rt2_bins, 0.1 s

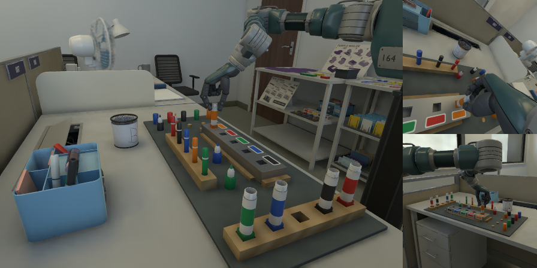R 502 -262 112, -1 1 -100, 82 -57 -2, 14, tips 15 35 126, 22 65 125, 4 64 124, -10 40 66, -22 39 59. Base. Camera 840 393 304, -38 -85 -36, -92 40 3

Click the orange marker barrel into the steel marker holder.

0 128 128 128 128 128 128 209 128 128 128 128 128 128 128 128 128 128 128 128 128 128 128 128 128 128
